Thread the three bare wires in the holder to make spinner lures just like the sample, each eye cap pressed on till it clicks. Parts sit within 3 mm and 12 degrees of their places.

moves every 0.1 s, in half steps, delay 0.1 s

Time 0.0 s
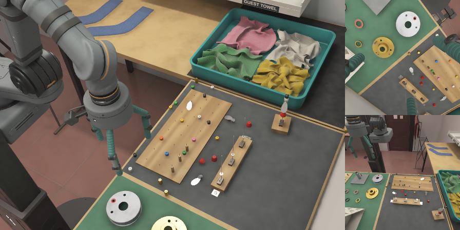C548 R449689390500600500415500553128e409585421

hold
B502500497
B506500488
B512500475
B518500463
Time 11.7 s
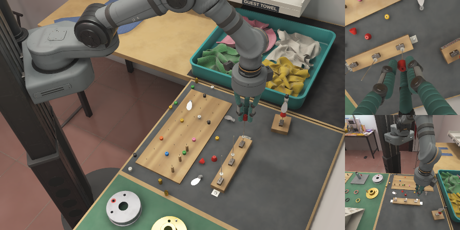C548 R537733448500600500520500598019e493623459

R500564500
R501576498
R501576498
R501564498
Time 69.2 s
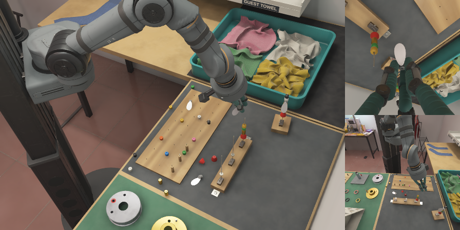C548 R535731457533589530412518543013e473620438

R512468444494436457500
R509500458494460471500
R504520478496480485500
hold
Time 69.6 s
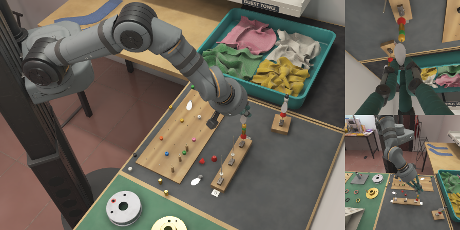C548 R537729448541583539409539512013e466627427

R501504498
hold
hold
hold
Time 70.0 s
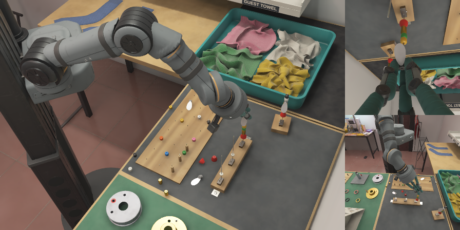C548 R537730447541582539409540511013e466627426

hold
R500502500
R497508501
R497512501
R498512499501500498500
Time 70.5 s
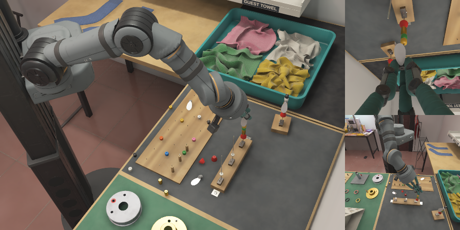C548 R537731448541582539409540511013e466628426

R499510497
R500500500
hold
hold
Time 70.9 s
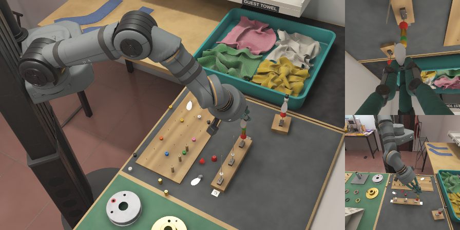C548 R536732447542582539409541511013e465629426

hold
hold
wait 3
R499502497
R497504496
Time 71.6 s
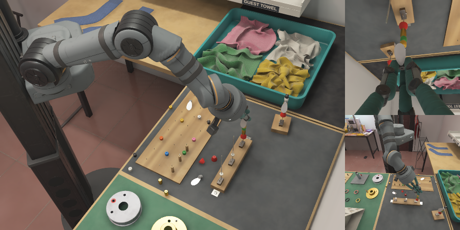C548 R537732448541582539409540511013e465629426

R496506494
hold
hold
hold
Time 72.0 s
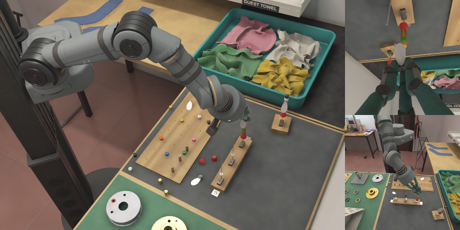C548 R536732447542582540409541511013e465630425

hold
R498504499
hold
R497504501
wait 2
R497504501
hold
R498506504
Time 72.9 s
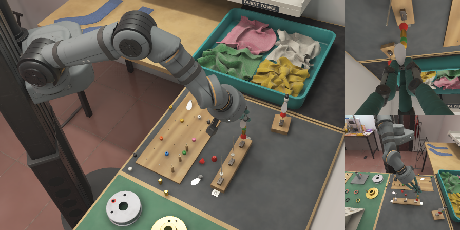C548 R536732447542582539409541511013e465629426

hold
R497500501
R496500498
hold
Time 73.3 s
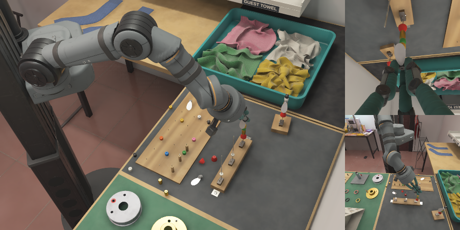C548 R536733447542582539409541511013e465629426

R499504497
R499506497
R499504497
R501500498
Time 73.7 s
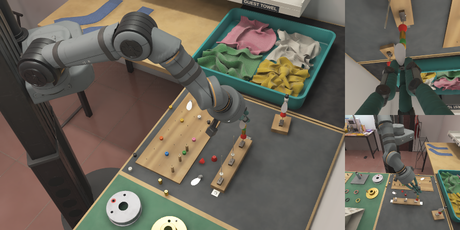C548 R536733447541582540409540511013e465630426

R503500499
R502502501
R501504503
R499504502
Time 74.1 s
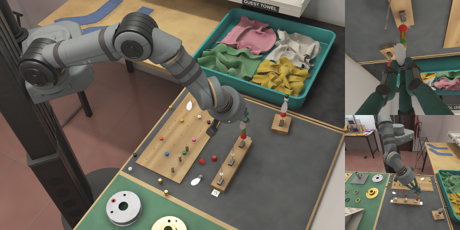C548 R536734447541582539409540511013e465631426

R499504502
R498504499
hold
R498502499
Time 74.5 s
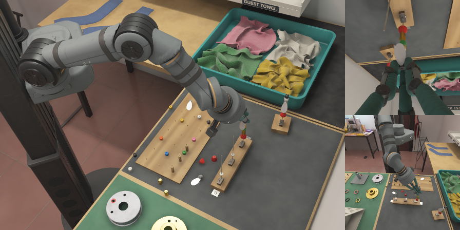C548 R536735447542582539409541511013e465631426

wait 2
R498502499
R498504499
R498506499
hold
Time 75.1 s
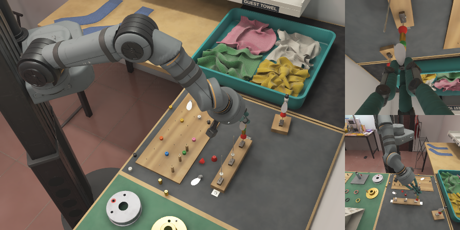C548 R536735447542582540409541511013e465632426

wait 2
R496502498
R496504498498500504500
R498508499485500517500
R500512500472500531500
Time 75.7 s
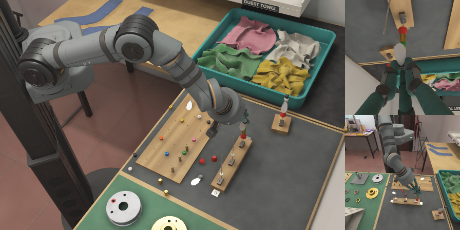C548 R536735447540583538408539511013e469630428

R502520501467500535500
R501522503465502534500
R499518502465502534500
R499518502466502533500
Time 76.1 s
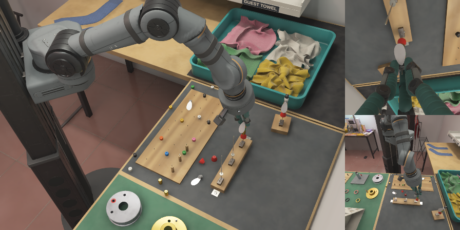C548 R537739448516597517401516504012e486625443

R498516499479502521500
hold
hold
R496502498500500500500
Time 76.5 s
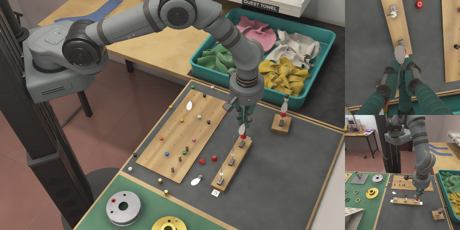C548 R537741448504600504400504503012e490628449

hold
hold
hold
R498500499500500500500
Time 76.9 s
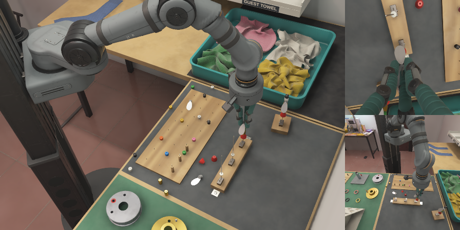C548 R537741448504600504400504503012e490628449

hold
hold
hold
R498500499500500500514
hold
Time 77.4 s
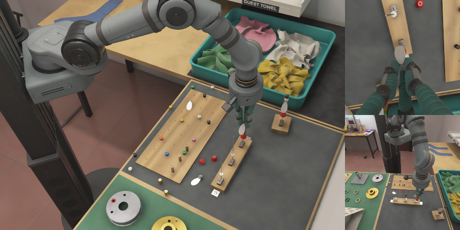C548 R537741448505600504400504503012e490627449

hold
hold
hold
hold
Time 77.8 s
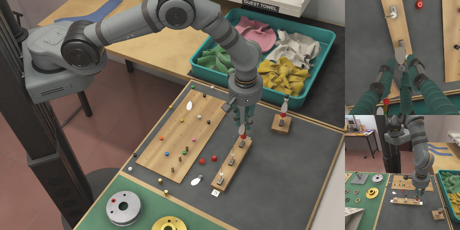C548 R536741448504600504400504503026e490627449

R502498501
R500474500
R496442500
R482424514499506502500
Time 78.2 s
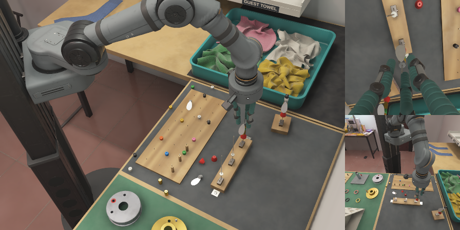C548 R536735448505600504400505503026e488623449

R466426533499514502500
R450478556500530504500
R435542569500548504500
R429582572499562506500
